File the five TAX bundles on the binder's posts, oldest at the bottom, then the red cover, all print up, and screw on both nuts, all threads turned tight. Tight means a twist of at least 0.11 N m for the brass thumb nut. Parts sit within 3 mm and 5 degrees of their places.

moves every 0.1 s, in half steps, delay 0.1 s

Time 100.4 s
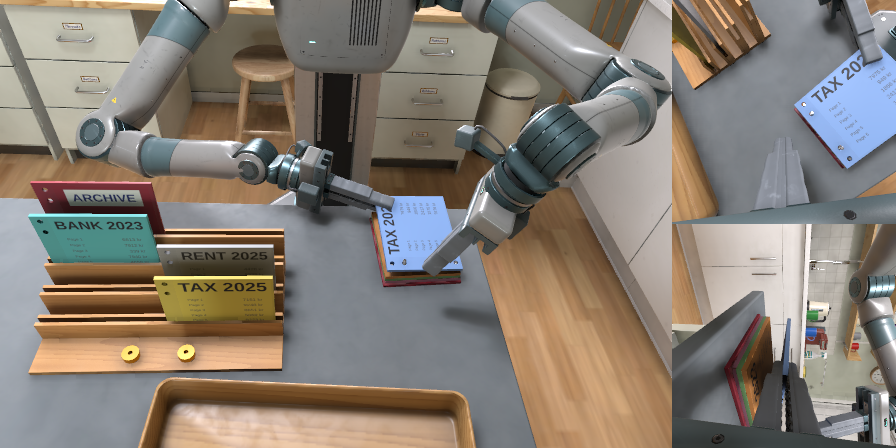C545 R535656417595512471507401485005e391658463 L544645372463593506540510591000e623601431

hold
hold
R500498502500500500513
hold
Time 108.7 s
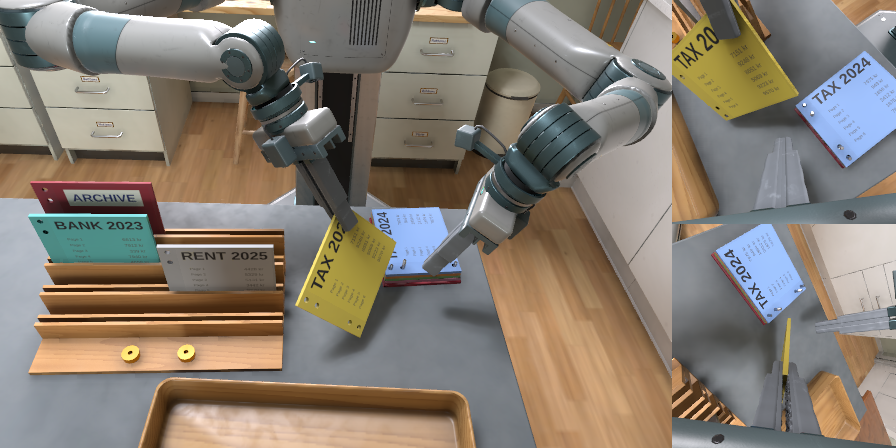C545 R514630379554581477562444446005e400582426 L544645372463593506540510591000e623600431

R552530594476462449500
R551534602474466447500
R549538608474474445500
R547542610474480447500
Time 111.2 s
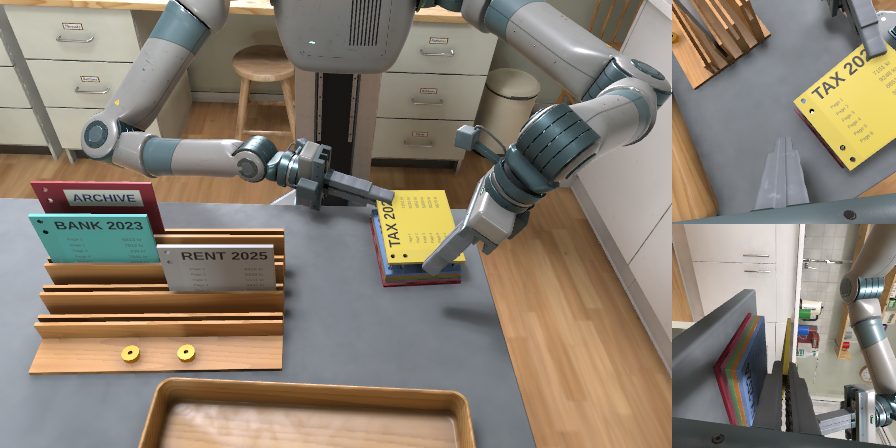C545 R535652417595507470504401489005e391660466 L544645372463593506540510591000e623601431

R502508502504500500500
R500508502506500500500
R500506500508500502500
R500506500506500502500
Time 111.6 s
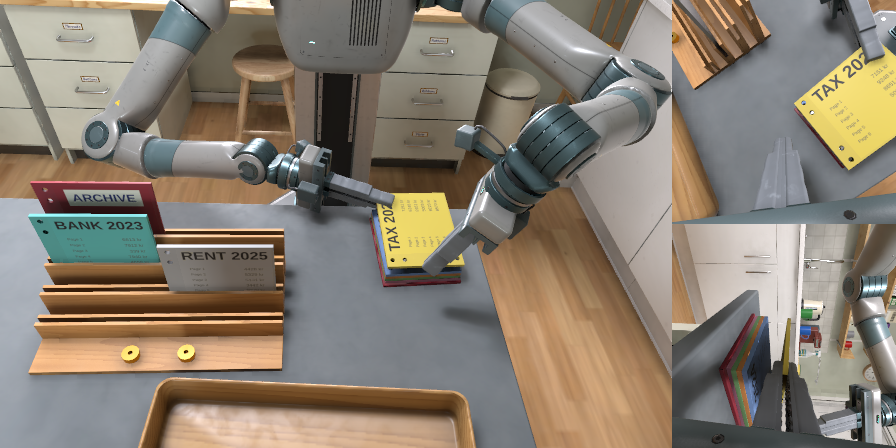C545 R535654417595508470504401486005e392661466 L544645372463593506540510591000e623601431

hold
R500502502502500500500
hold
R500498502
hold
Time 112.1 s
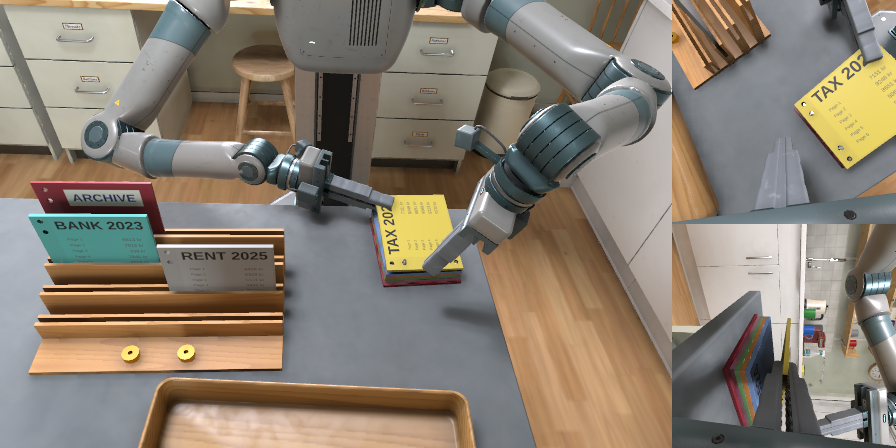C545 R535655417595510471505402483005e391660466 L544645372463593506540510591000e623601431

hold
hold
hold
R502496502
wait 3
R500498502500500500514
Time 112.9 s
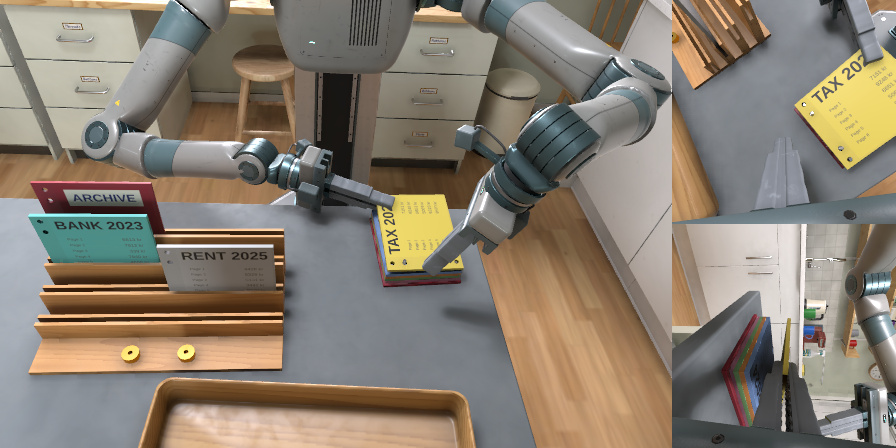C545 R535655417595510471505402483005e392660465 L544645372463593506540510591000e623601431

hold
hold
hold
R500498504500500500513
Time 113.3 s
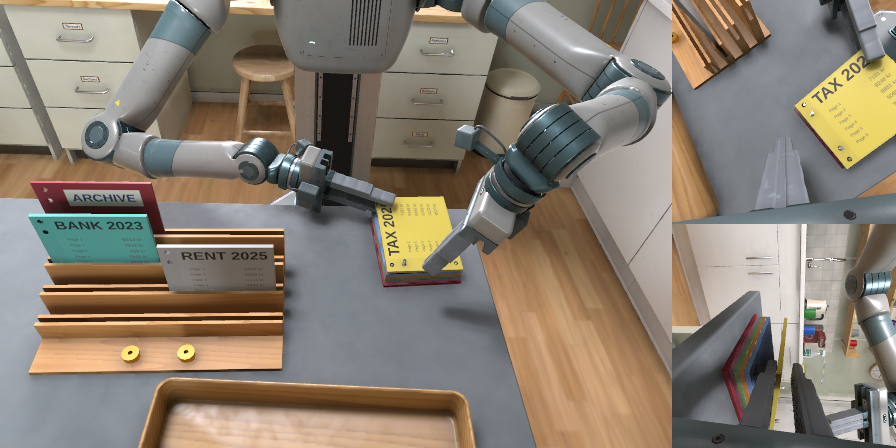C545 R535655417595510471505402483019e392660465 L544645372463593506540510591000e623601431

hold
R498498506
R495498516
R491498530
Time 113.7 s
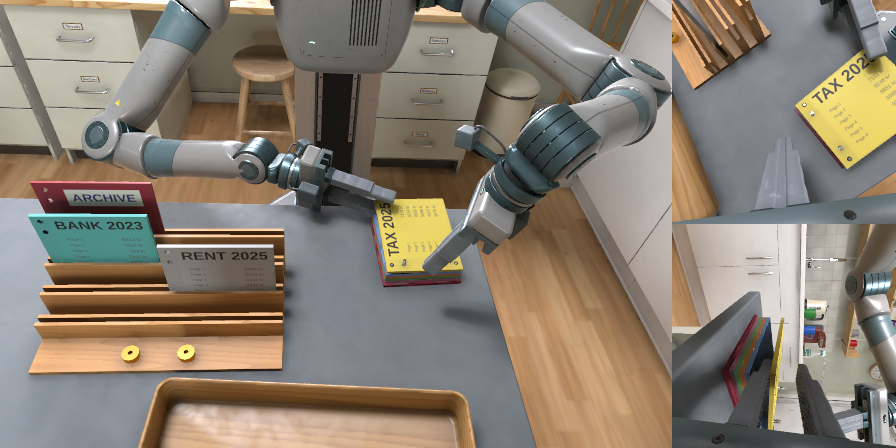C545 R535655418595510471505402483032e392661466 L544645372463593506540510591000e623601431

R488498547
R481496557500498502500
R470490545504492508500
R455482520509484516500
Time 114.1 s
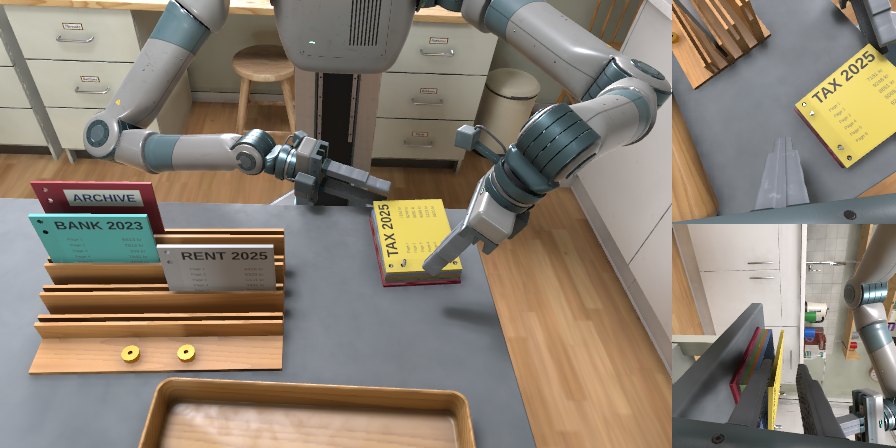C545 R532655425595511471506402483032e390663471 L544645372463593506540510591000e623601431

R441478487517482527500e428348417
R430476463522482535500e436336415
R420470448526488541497e451346430
R411464442532494547500e463354438
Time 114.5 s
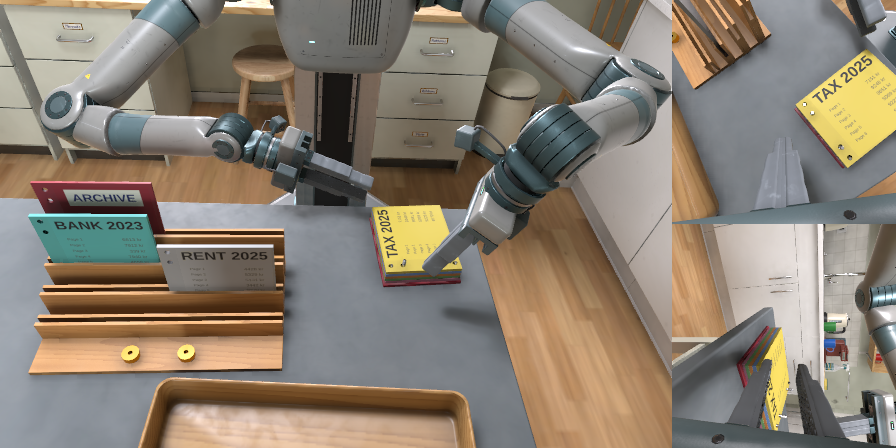C545 R522652422594528482523406475032e379643461 L544645372463593506540510591000e623601431

R405458440534502552497e476364447
R401456441536510554500e486376453
R400454443536520554500e498382456
R402454448532528555500
